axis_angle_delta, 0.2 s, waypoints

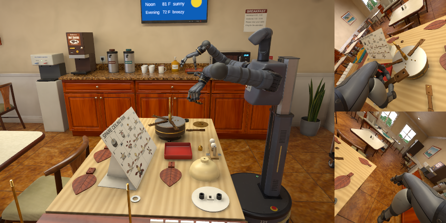R 520 -371 1175, 17 0 -99, 99 0 17, 96, tips 15 -12 123, 21 106 124, 4 106 125, -13 107 122, -28 104 102. L 492 66 1001, -1 0 -100, -79 -61 0, 4, tips 18 -33 106, 19 -59 108, 7 -45 63, -10 -42 56, -22 -42 51. Base. Camera 568 1567 1437, 7 -95 -32, -100 -7 -1

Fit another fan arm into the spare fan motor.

right position: 0.0 0.1 0.0
left position: 3.7 0.9 -1.0; rotation: 0.02 -0.03 1.00 14.0; gripper: 0.0; thumb: 0.0 -0.5 -0.3; index: 0.1 0.8 -0.4; middle: 0.0 0.0 0.0; ring: 0.0 0.0 0.0; little: 0.0 0.0 0.0
base: 0.0 0.0 0.0
